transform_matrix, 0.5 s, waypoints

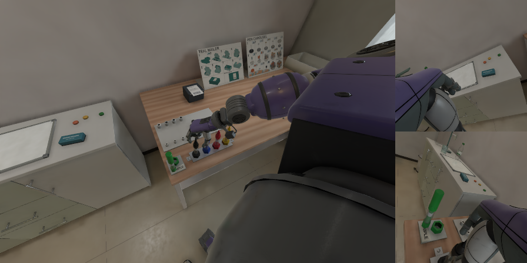R 329 -277 125, 3 14 -99, 88 47 9, 28, tips 15 17 124, 15 76 126, 6 44 74, -10 40 66. L 447 265 445, 0 0 -100, -100 0 0, 96, tips 15 12 123, 21 -106 124, 4 -106 125, -13 -107 122. Base. Head -45 50. Camera 102 -54 579, 45 -45 -77, -71 -71 0
right matrix: -0.480 0.877 0.031 0.329 0.871 0.472 0.137 -0.277 0.106 0.092 -0.990 0.125; gripper: 0.028; thumb: 0.015 0.017 0.124; index: 0.015 0.076 0.126; middle: 0.006 0.044 0.074; ring: -0.010 0.040 0.066
left matrix: 0.001 -1.000 0.002 0.447 -1.000 -0.001 -0.002 0.265 0.002 -0.002 -1.000 0.445; gripper: 0.096; thumb: 0.015 0.012 0.123; index: 0.021 -0.106 0.124; middle: 0.004 -0.106 0.125; ring: -0.013 -0.107 0.122
base: 0.000 0.000 0.000
head: -0.785 0.873

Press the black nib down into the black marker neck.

right matrix: -0.480 0.877 0.031 0.329 0.871 0.472 0.136 -0.277 0.105 0.092 -0.990 0.119
left matrix: 0.000 -1.000 0.001 0.446 -1.000 0.000 -0.001 0.265 0.001 -0.001 -1.000 0.445
